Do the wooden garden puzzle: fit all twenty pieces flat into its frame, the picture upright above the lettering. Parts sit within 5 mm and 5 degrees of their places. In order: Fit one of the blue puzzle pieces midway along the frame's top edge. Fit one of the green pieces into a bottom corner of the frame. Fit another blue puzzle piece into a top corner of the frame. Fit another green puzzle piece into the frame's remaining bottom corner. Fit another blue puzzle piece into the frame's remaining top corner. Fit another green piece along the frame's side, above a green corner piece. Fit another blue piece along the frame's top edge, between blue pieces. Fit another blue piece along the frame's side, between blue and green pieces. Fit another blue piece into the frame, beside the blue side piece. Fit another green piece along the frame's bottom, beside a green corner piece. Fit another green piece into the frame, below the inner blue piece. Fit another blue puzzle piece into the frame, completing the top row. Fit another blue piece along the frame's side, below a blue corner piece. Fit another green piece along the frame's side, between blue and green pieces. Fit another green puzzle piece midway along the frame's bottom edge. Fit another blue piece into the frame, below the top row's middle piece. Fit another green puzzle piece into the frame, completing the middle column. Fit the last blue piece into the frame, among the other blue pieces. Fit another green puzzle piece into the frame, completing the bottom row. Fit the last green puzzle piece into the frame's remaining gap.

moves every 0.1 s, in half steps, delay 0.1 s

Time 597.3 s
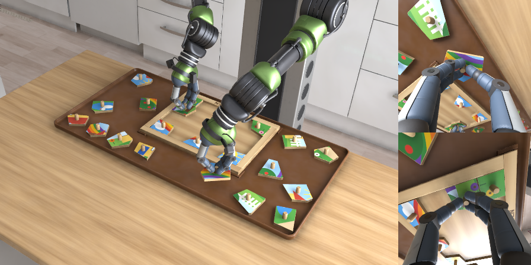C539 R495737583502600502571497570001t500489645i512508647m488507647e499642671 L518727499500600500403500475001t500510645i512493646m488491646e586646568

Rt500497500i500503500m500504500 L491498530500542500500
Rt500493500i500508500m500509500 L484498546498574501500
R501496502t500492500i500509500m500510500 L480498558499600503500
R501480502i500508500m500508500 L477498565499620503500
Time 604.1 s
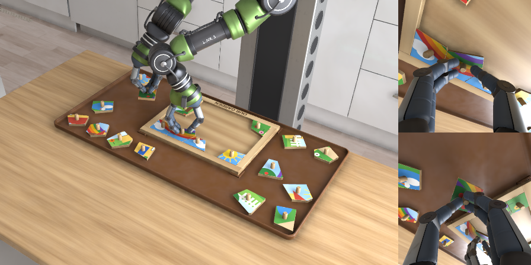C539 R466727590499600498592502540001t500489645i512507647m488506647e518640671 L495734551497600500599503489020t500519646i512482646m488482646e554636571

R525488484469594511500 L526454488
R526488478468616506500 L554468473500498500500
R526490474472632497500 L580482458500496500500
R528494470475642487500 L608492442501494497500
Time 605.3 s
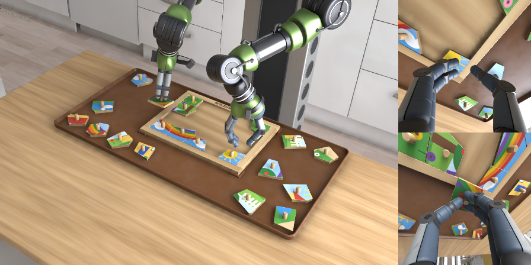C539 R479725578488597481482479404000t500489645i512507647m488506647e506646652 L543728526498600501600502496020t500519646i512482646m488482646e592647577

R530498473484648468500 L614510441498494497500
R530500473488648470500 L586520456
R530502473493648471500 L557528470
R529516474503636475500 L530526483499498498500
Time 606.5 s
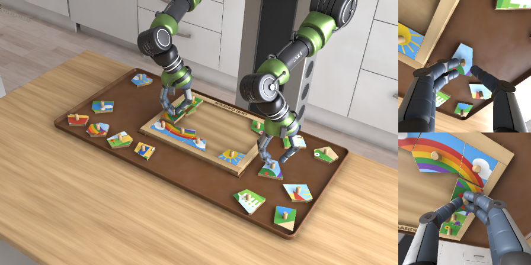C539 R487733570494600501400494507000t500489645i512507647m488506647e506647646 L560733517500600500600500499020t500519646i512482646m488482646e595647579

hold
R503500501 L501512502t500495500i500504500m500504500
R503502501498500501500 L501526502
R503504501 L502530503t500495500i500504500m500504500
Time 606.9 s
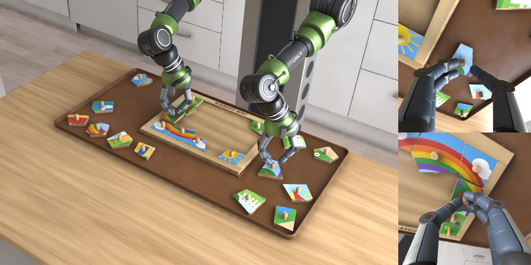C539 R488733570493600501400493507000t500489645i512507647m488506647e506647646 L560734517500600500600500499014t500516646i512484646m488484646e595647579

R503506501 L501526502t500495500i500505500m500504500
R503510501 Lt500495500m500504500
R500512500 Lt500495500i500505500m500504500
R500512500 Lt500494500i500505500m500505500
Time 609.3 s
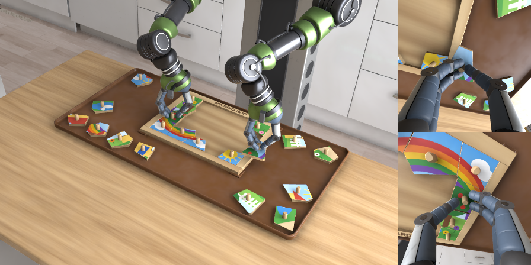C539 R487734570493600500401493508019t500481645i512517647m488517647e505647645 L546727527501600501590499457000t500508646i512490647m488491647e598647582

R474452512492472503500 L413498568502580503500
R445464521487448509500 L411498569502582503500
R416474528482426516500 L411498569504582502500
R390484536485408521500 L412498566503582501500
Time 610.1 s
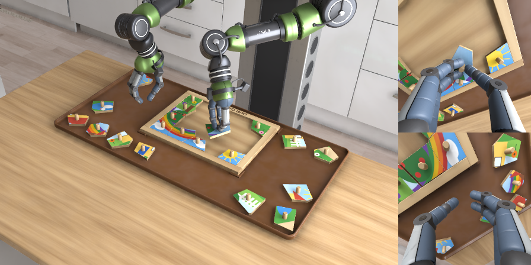C539 R459727577486597483426478436020t500480645i512518647m488518647e505647642 L518727547502600502525502403000t500508646i512490647m488491647e594647581

R360504541531388511500 L413500568504580502500
R367512538533394500500 L420508564504576502500
R381520534534402490500 L427516557502570503500
R409528525528424484500 L446528545502556503500
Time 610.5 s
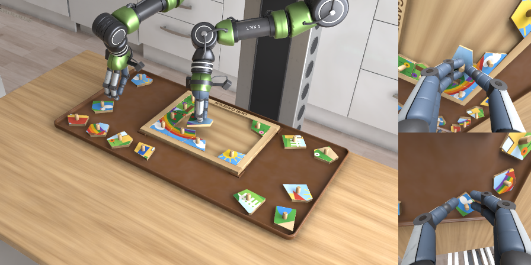C539 R438728583492599491475489404020t500481645i512518647m488518647e495647631 L505728557502600503483503402000t500508646i512490647m488491647e589647580

R440532517522446483500 L462532529502542503500
R468524509514470489500 L480526517502524503500
hold
R498504501503494501500
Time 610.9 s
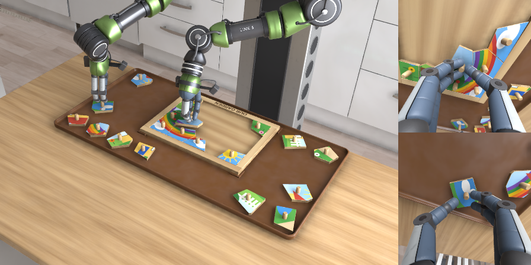C539 R430733585501600499497499400020t500481645i512518647m488518647e487645624 L499733561502600504465504406000t500508646i512490647m488491647e586647581

hold
hold
hold
R500512500t500504500i500496500m500495500 L502500499
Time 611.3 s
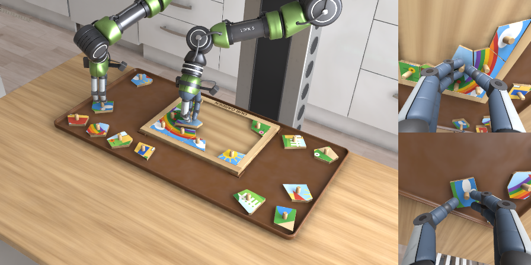C539 R430733585500600500498500400020t500481645i512518647m488518647e487645624 L499733561501600504465504407000t500508646i512490647m488491647e586647581

R500524500t500505500i500495500 L502502499
R502528499t500505500i500495500m500495500 L502504499
R502524499t500505500i500495500m500494500 L500506500
Rt500505500i500495500m500495500 L501508502
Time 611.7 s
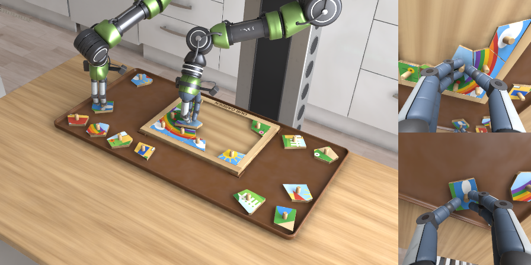C539 R430737585500600500498500400010t500486645i512513647m488513647e486644622 L499734561501600504465504407000t500508646i512490647m488491647e586647581

Rt500505500i500495500m500494500 L501512502
Rt500505500i500495500m500494500 L501512502
Rt500501500i500499500m500497500 L500510500
Rt500502499i500498499m500498499 L499506498
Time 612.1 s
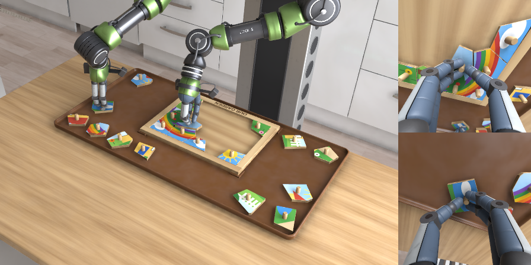C539 R430738585500600500498500400002t500489646i512509647m488508647e485644622 L499736561501600504465504407000t500508646i512490647m488491647e585647580

R503496501 L496502498
R503484501t500505499i500496499m500497499
R503466501m500497499 L497500499
R501446502 L500502500
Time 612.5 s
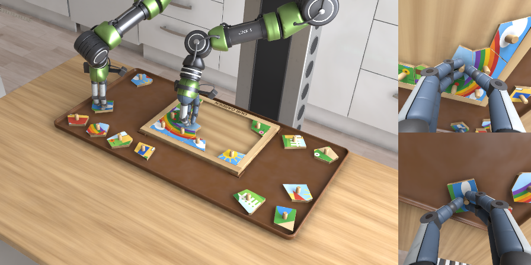C539 R430736585500600500498500400001t500491646i512509647m488507647e486645623 L498736561501600504465504407000t500508646i512490647m488491647e584647580

R501434502
R501446502
hold
hold
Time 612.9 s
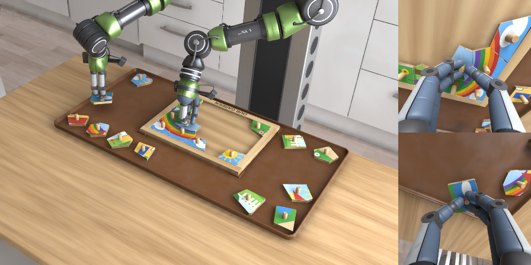C539 R430728585500600500498500400000t500491646i512509647m488507647e489645625 L498736561501600504465504407000t500508646i512491647m488491647e583646580

hold
hold
R524496501494504506500 Lt500497499i500503499m500502499
R550494501489510512500 Lt500501499i500500499m500500499
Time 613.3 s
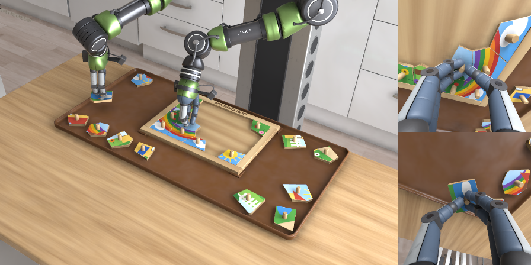C539 R430727585499600499498499400000t500491646i512509647m488507647e489646626 L498736560501600504465504407000t500508646i512491647m488491647e583646580

R578490502481516519500 Lt500507500i500495500m500495500
R595488503476518522500 L503496501t500511500i500492500m500492500
R605488504478520517500 L503480501t500510500i500492500m500492500
R610492505480522510500 L503462498i500494500m500494500
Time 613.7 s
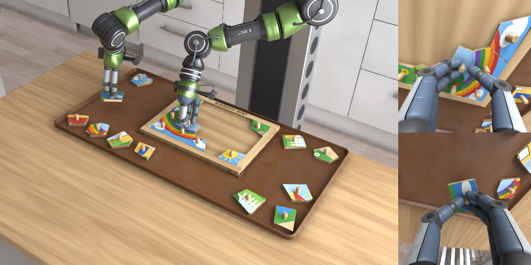C539 R443726585488599489490488401000t500491646i512509647m488507647e502647638 L498736560501600504465504407015t500517645i512484647m488484647e584646580

R611494502486522500500 L508454490500494500500i500497500m500497500
R613498501490522495500 L514456474500486500500i500499500m500499500
R613498501490522492500 L531468444500476500500
R615500502491522489500 L547482415497470499500
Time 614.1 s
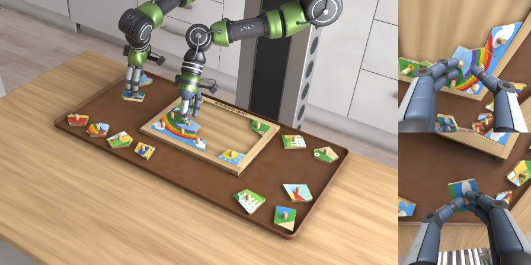C539 R460725585487598484478482404000t500491646i512509647m488507647e508647648 L500729557501600504470504405021t500519645i512482647m488482647e587647580

R615500502490522488500 L568492380497464499500
R615498502491522487500 L582498354497458499500
R614498503493522485500 L590498337497456499500
R614500503495522484500 L596500331496454498500
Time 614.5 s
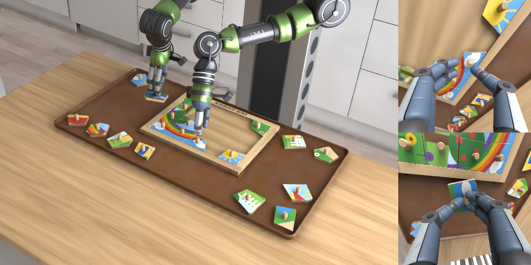C539 R478725586490598481465479409000t500491646i512509647m488507647e510645657 L511728537500600504491504401021t500519645i512482647m488482647e591647579

R613500501494522483500 L596498328494456499500
R613500501495522482500 L595498327494456499500
R613502501501522483500 L595498327494454499500
R612506499509522485500 L593500331494454499500
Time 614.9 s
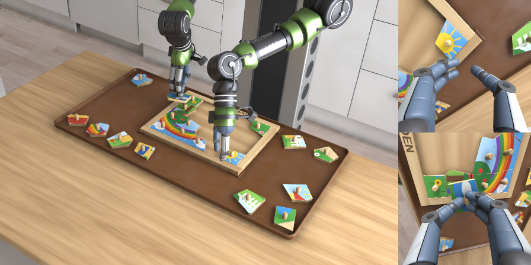C539 R495725586496598480453480414000t500491646i512509647m488507647e508644663 L526728510500600503515503401021t500519645i512482647m488482647e589647576

R606518498518520488500 L583504349494456499500
R595530496525520491500 L571510373494462499500
R573538496526516495500 L550520411497468499500
R553538497522514498500 L532526443497476499500
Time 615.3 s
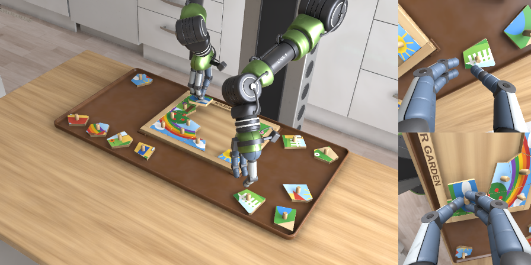C539 R510729586498600491443492418000t500491646i512509647m488507647e503645658 L538730488500600501536501407021t500519645i512482647m488482647e585646567

R531528499516508499500 L518522472497484499500
hold
hold
hold
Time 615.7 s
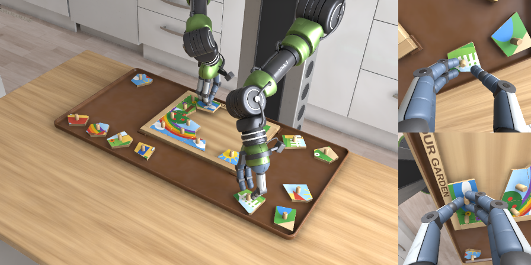C539 R514733586498600498440498420000t500491646i512509647m488507647e502646654 L540733485500600500542500409021t500519645i512482647m488482647e583645564

hold
R500500500
hold
hold
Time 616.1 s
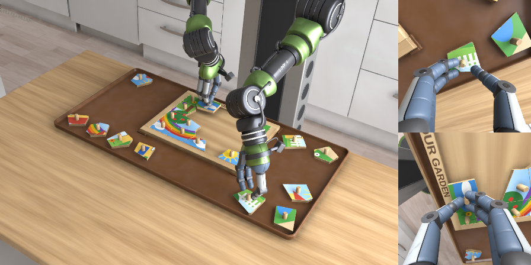C539 R514733586499600498440498420000t500491646i512509647m488507647e502646653 L540733485500600500542500409021t500519645i512482647m488482647e583645564

hold
L499498503
hold
hold
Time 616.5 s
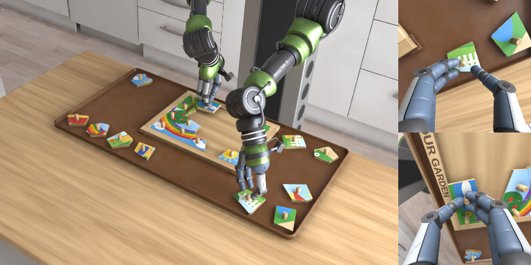C539 R514733586499600498440498420000t500491646i512509647m488507647e502646653 L540733485500600500542500409021t500519645i512482647m488482647e583645564

R501500502499502498500 L498514501t500496500i500506500m500505500
R501502502 L499526503
R499504503 L499530503t500496500m500505500
R499506503 L501524502t500496500i500506500m500505500
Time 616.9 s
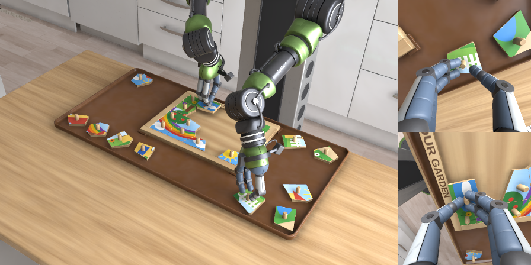C539 R514733586499600498440498420000t500491646i512509647m488507647e502646654 L540736485500600500542500409012t500516645i512487647m488486647e582644562

R501510502 L501514502t500496500i500506500m500505500
R501512502 Lt500496500i500506500m500505500
R501512502 L501502502t500496500i500506499m500506499
R499510503 Lt500498500m500506499
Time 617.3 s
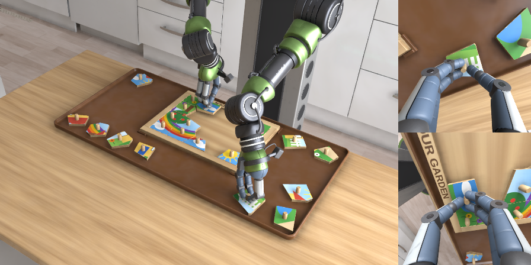C539 R514735586499600498439498420000t500491646i512509647m488507647e502646653 L540738485500600500542500409003t500512645i512492647m488491647e581644562

R498508504 Lt500498499i500503499m500502499
R499504506 L501496502
R499502506 L501482502
R500500507 L501466502
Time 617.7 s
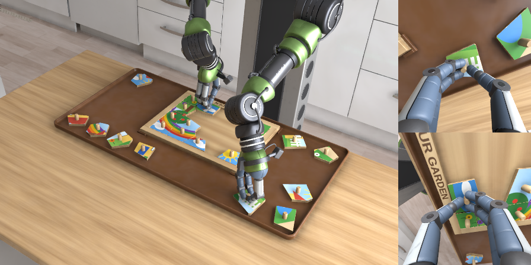C539 R514736586499600498440498420000t500491646i512509647m488507647e502646653 L540737485500600500542500409002t500512645i512493647m488492646e581644562

R500500504 L501446502
R500502504 L501436502
L501448502
L501468502
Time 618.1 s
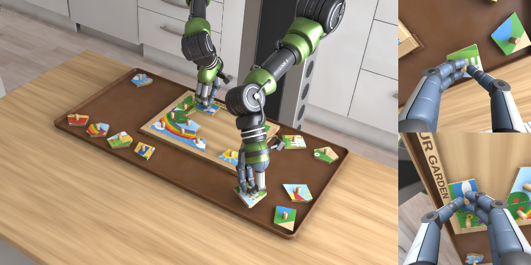C539 R514736587499600498440498420000t500491646i512509647m488507647e502646653 L540729485500600500542500409002t500512645i512493647m488492646e584645565

hold
hold
hold
Rt500503498 L492498524500498500500
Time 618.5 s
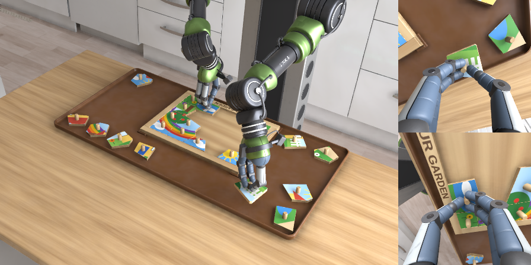C539 R514736587499600498440498420000t500491646i512509647m488507647e502646653 L540727485500600500542500409002t500512645i512493647m488492646e584645565

Rt500500499i500499499m500501499 L482498550500496500500
Rt500494499i500505499m500507499 L472498582503494501500
R501496502t500490500i500508499m500510500 L464498602503492501500
R501480502i500509500m500511501 L460498619503490501500
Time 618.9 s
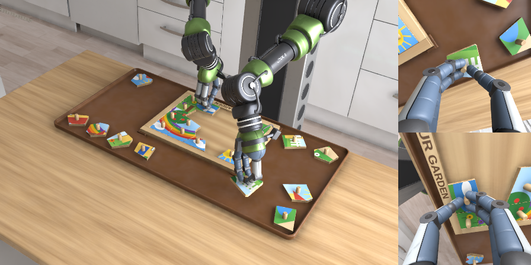C539 R514736587499600498439498420009t500486645i512513646m488512646e502646653 L536727495500600501545501411002t500512645i512493647m488492646e586646570

R498462501i500507500 L455498626503490501500
R491452497496498500500i500503500m500503500 L454498632503490501500
R478454492492496498500 L454500632503490501500
R447464484484492501500 L454500635503490501500
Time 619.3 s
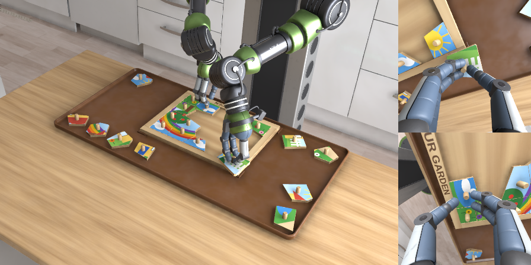C539 R512730586500600496440497420020t500481646i512519646m488518647e503646656 L529727514500600501550501413002t500512645i512493647m488492646e589647576

R410476486478490502500 L454500635504490502500
R358484508478488510500 L454500635506490501500
R316490543482486516500 L454500635506490501500
R293494588495486522500 L453498633504490500500
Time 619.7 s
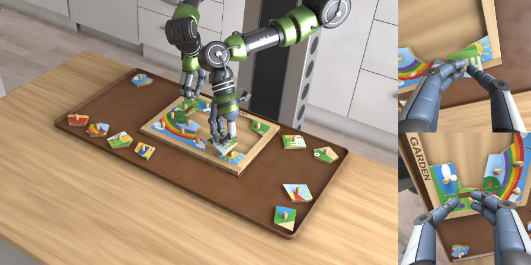C539 R494727585498599485445486418020t500481646i512519646m488518647e508645659 L521727535499600502554502416002t500512645i512493647m488492646e589647578

R292498624506486525500 L454498635503490501500
R310500656517486520500 L453498633503490501500
R338504676524486511500 L453502633506490501500
R388512673526486500500 L457508625506490501500
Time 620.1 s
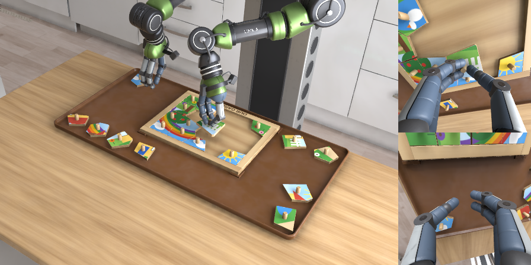C539 R462727606490599488453485413020t500481646i512519646m488518647e519645655 L513727556499600503559503419002t500512645i512493647m488492646e586647580

R437520653524486489500 L461518613506492501500
R481530610519488485500 L472528585504492500500
R506534572514492484500 L480532558
R515526538 L491526530
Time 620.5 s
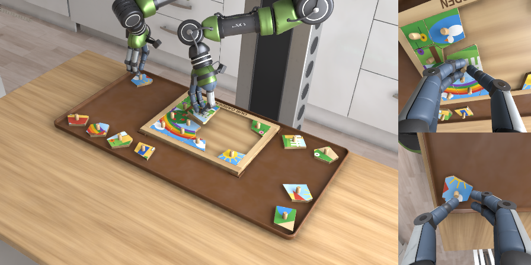C539 R455731626498600497458497409020t500481646i512519646m488518647e521645648 L508731571499600504562504422002t500512645i512493647m488492646e579646581

R511514517506498494500
hold
hold
R503500501
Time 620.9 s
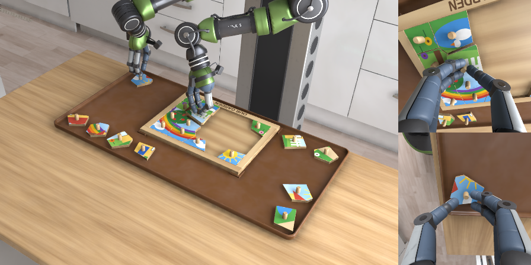C539 R456733628500600500459500409020t500481646i512519646m488518647e521645648 L507733572499600505563505422002t500512645i512493647m488492646e577645582

hold
R503502501t500505500i500496500m500496500
R503514501i500495500m500495500 L503500501500498500500
R503526501t500505500m500495500 L503502501
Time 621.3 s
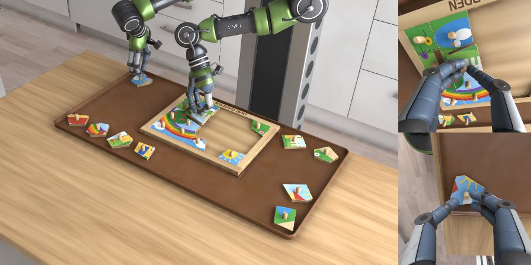C539 R456733628500600500459500409014t500484646i512516647m488516647e520645648 L507733572499600505563505422002t500512645i512493647m488492646e577645582

R503528501t500506500i500495500m500495500 L503504501498498501500
R503524501t500505500i500495500m500495500 L501506502
Rt500506500i500495500m500495500 L501510502
Rt500506500i500495500m500495500 L503512501
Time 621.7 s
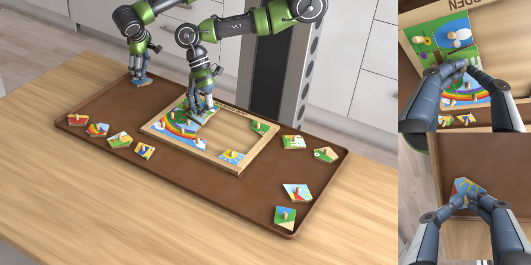C539 R456738628500600500459500409003t500490646i512511647m488511647e519646647 L507734572498600505563505423002t500512645i512493647m488492646e577645582

R501502502t500501500i500495500m500499500 L503512501
Rt500503498i500498499m500498499 L501510502
hold
R500496500t500505498i500498499m500496499 L499504503
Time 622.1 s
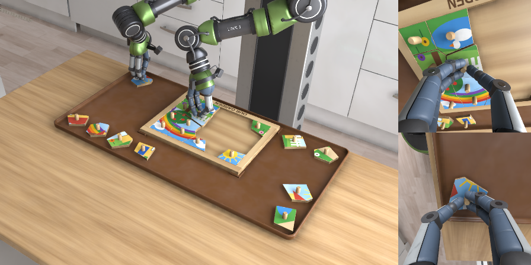C539 R456738628500600500459500409001t500491646i512509647m488510647e519646647 L507736572498600505563505423002t500512645i512493647m488492646e576645582

R500482500 L499502503
R502466499
R503446501
R503436501 L501502502
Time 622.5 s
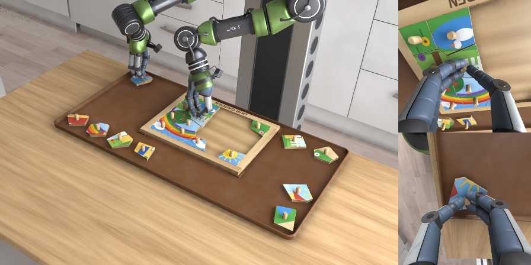C539 R456734628500600500459500409000t500492645i512509647m488509647e520645648 L507736573498600505563505423002t500512645i512493647m488492646e576645582

R504448502
hold
hold
hold
